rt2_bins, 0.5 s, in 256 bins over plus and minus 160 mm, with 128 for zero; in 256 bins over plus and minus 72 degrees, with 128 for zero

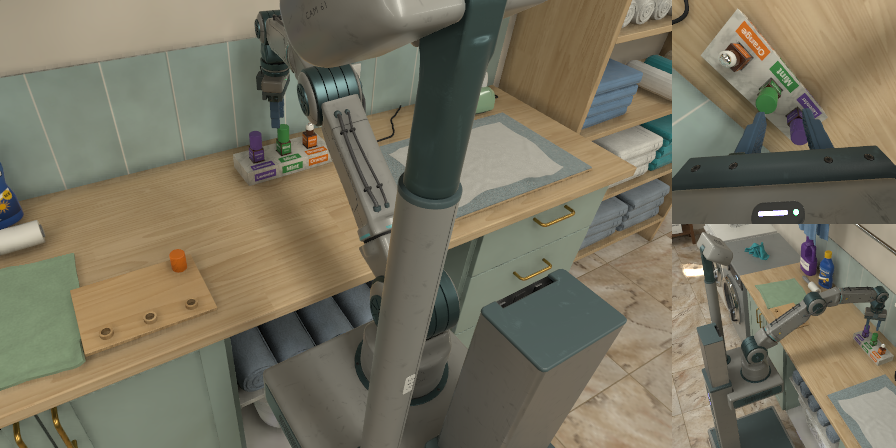R 725 -86 153, 0 0 -100, -81 59 0, 45. Base. Camera -324 397 778, 64 -41 -64, -51 -86 4

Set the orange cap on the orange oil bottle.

0 73 206 113 128 128 212 151 128 128 128
